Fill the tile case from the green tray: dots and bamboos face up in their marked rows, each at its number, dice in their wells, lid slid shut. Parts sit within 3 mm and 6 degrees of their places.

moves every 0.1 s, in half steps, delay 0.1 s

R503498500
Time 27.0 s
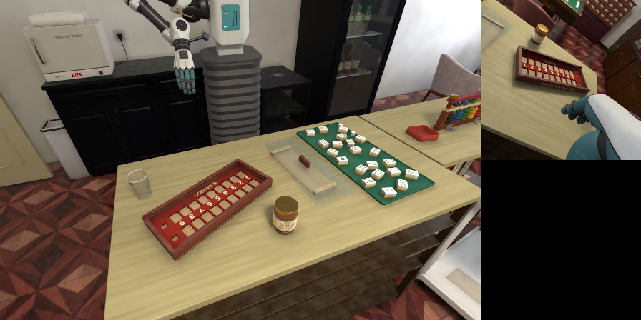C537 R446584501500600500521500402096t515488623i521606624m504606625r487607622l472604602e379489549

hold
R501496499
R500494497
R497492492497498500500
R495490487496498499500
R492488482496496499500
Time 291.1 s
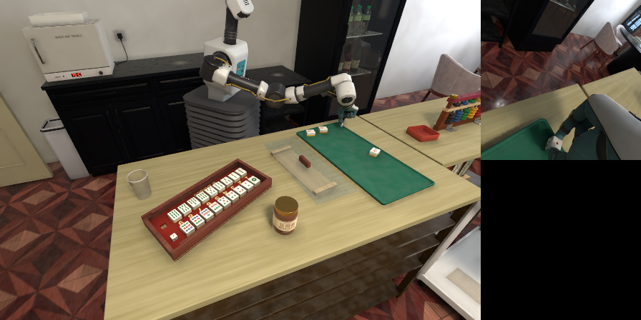C537 R623641524502600503561496579003t515535624i515561625m506544566r490540558l479540553e539608533

R470424473494514495500m500500497
R451430453492522490500
R436440434492524490500m500501498r499501499l500501499
R426456421492526490500
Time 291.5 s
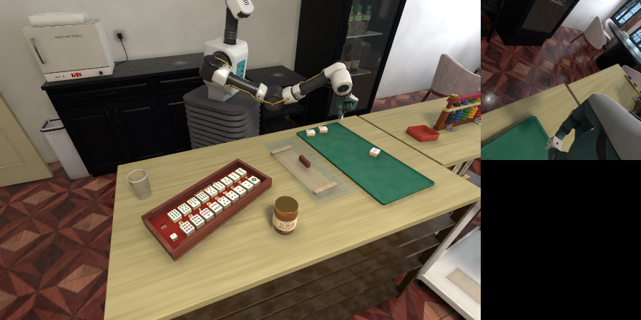C537 R615628515508600498570496571003t515535624i515561625m506545563r490541557l479541552e536615532

R421464417492526490500
R418468415492526490500r500502499l500501500
R420468416495524490500
R423468416495524490500
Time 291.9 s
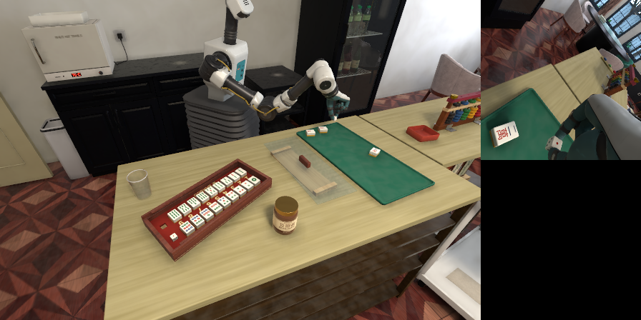C537 R601622500514599492580494559003t515535624i515561625m506545562r490543556l478542551e530623527

R423468416497524492500
R423468416497524492500
R421470414498526490500
R420476413500526492500
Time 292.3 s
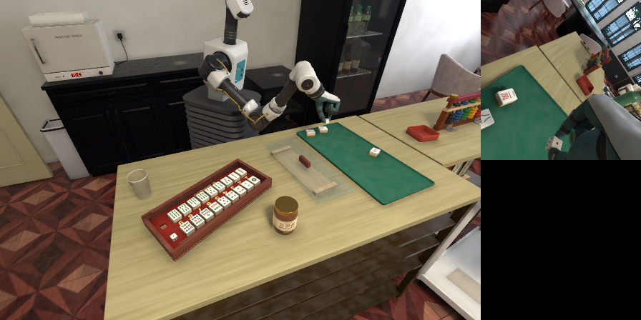C537 R586616482519597487588489546003t515535624i515561625m506545562r490543556l478542551e520628512

R418480415501524493500
R421486414501524493500
R421490414501524493500
R421494414503524494500
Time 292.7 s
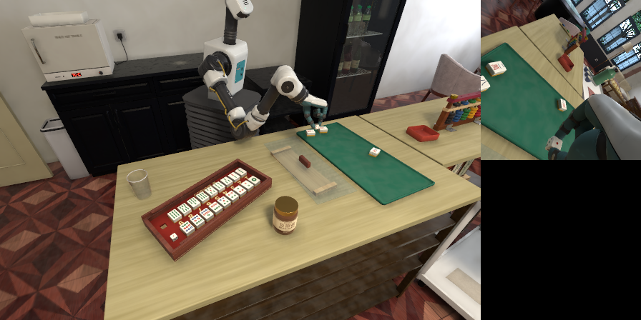C537 R569613462522596484595483528003t515535624i515561625m506545562r490543556l478542551e494630490

R420496413503524494500
R419498410504526496500
R421496412504526496500
R421496412506524497500
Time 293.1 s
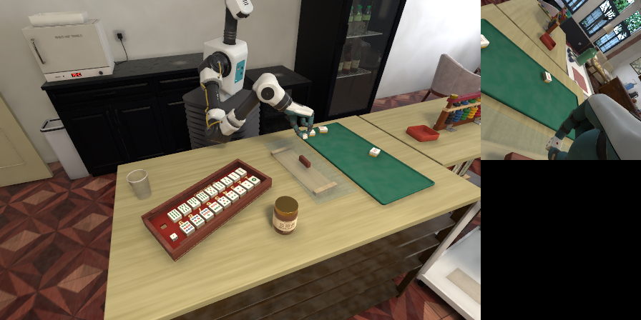C537 R553613444522596483597480510003t515535624i515561625m506545562r490543556l478542551e466623477

R420496413507524498500
R419496410507526498500
R421494412507526498500
R421496412507524501500
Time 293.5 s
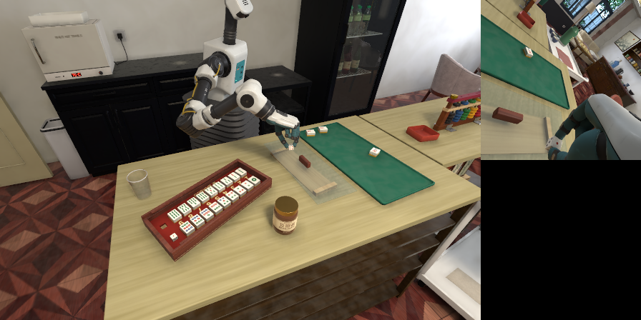C537 R537613426520597484597479493003t515535624i515561625m506545562r490543556l478542551e443607472

R421496412509524502500
R421496412509526502500
R421494412510526504500
R419494410509526505500
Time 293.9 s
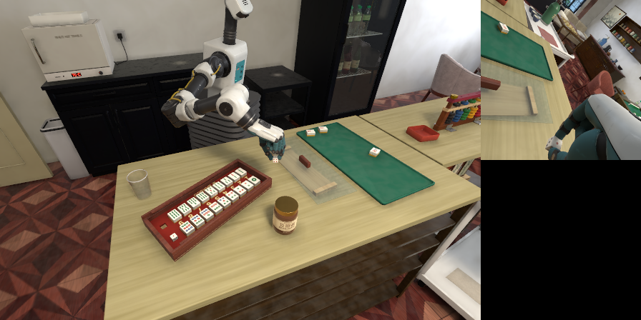C537 R521613408516598487595481474003t515535624i515561625m506545562r490543556l478542551e436596471

R422496413510524507500
R421500412510526507500
R424508414510526507500
R431528424509526508500
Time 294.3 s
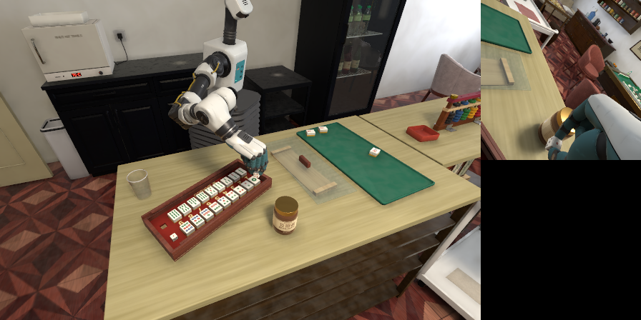C537 R505614389511599492589487457003t515535624i515561625m506545562r490543556l478542551e447599469

R443554437509524511500
R463574458508520510500
R482574481506516508500
R493556496502510507500
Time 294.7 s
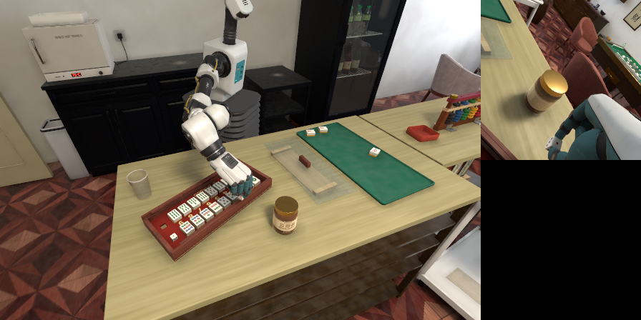C537 R497625380506600497583494445003t515535624i515561625m506545562r490543556l478542551e456599467

R497526503
R499504504499502501500
hold
hold
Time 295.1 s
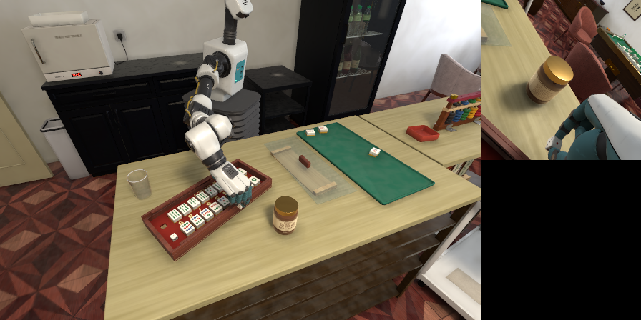C537 R497631379503600498582496442003t515535624i515561625m506545562r490543556l478542551e457602468

hold
hold
R499494507
R500494508
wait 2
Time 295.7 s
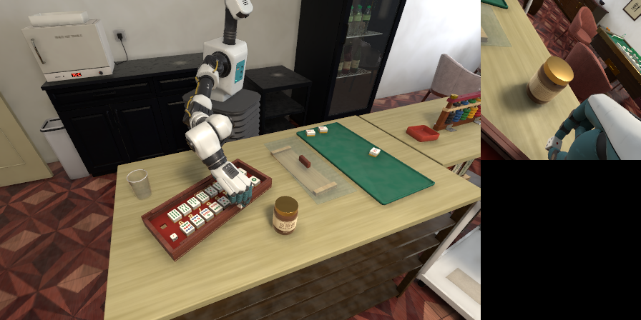C537 R497630379503600498582496442003t515535624i515561625m506545562r490543556l478542551e456602468

hold
B499498497
B494492489
B488483477
R492496503 B482476466
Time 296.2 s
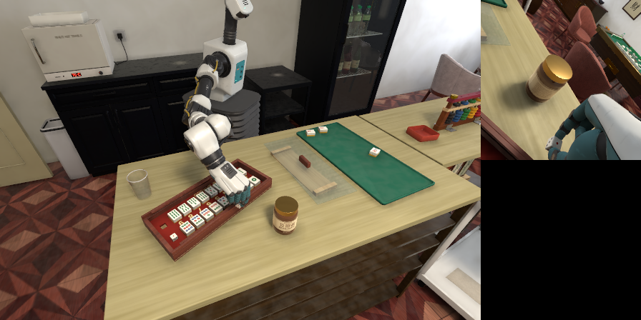C537 R491630378502600498580497441003t515535624i515561625m506545562r490543556l478542551e449602467

B479471460
B478470459
B481473463
B485480471
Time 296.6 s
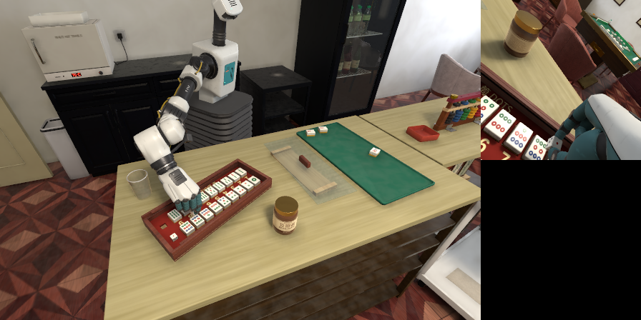C537 R452631371503600498573496432003t515535624i515561625m506545562r490543556l478542551e421602465

B491488482
hold
hold
hold
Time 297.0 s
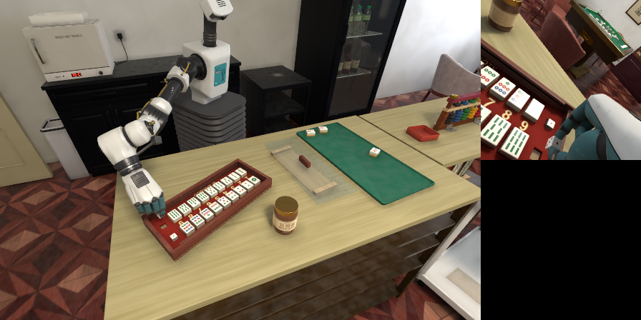C537 R438630371503600497570496429003t515535624i515561625m506545562r490543556l478542551e413602465

hold
hold
Rt502514496
hold
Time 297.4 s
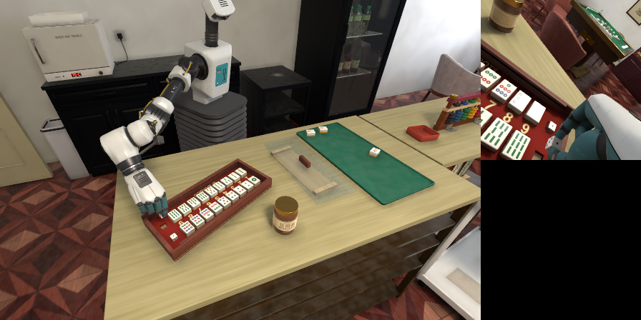C537 R439630371503600497570496429003t515535624i515561625m506545562r490543556l478542551e414602465

hold
hold
R495518506
R492540506497500500500
